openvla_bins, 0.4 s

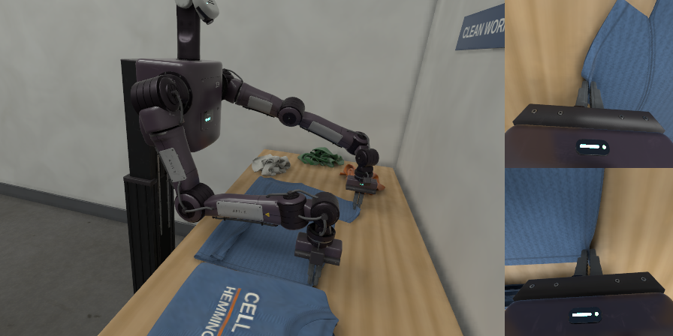R 160 292 808, -6 93 35, 96 15 -24, 4. L 420 155 1237, -7 93 35, -96 -16 24, 4. Base. Camera 1372, 7 -93 -36

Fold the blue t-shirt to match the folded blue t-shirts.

127 123 126 127 130 124 2 124 111 124 126 132 118 4 128 128 128
